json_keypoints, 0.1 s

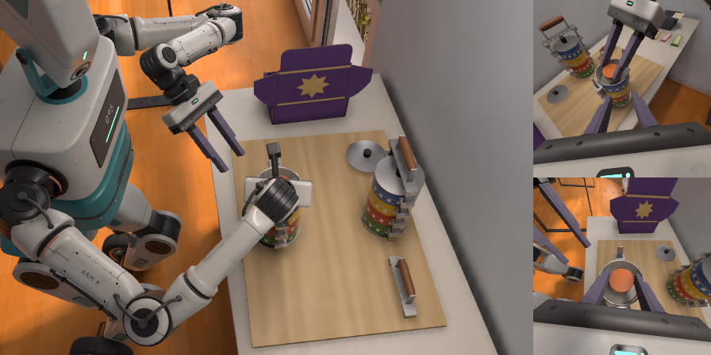R 509 -41 204, -1 67 -74, 100 2 1, 56. L 397 -1 224, 60 -37 -71, -53 -85 0, 46. Base. Camera 529 -725 1176, -4 58 -81, 99 10 2
{"right": {"points": [510.8, -120.8, 293.4, 471.5, -41.5, 203.9, 547.5, -39.7, 204.4]}, "left": {"points": [324.8, 43.4, 308.7, 379.5, -29.2, 223.6, 414.5, 27.1, 223.9]}, "base": [0.0, 0.0, 0.000]}

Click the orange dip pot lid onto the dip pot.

{"right": {"points": [510.8, -120.8, 283.0, 476.4, -41.3, 193.6, 542.4, -39.8, 194.0]}, "left": {"points": [324.7, 43.3, 308.7, 379.5, -29.2, 223.5, 414.5, 27.1, 223.9]}, "base": [-0.1, -0.1, 0.000]}
